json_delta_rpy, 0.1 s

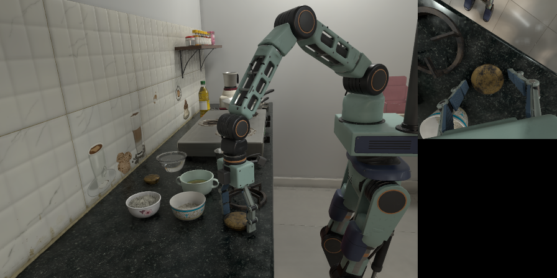R 444 367 21, -1 -1 -100, -70 71 0, 107. Base. Camera 346 1113 501, 21 -93 -29, -98 -20 -6

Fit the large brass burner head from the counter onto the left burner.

{"arm": {"position": {"x": 0.0, "y": 0.2, "z": 0.3}, "rotation": {"roll": 0.0, "pitch": 0.1, "yaw": 0.5}, "grip": 0.53}}
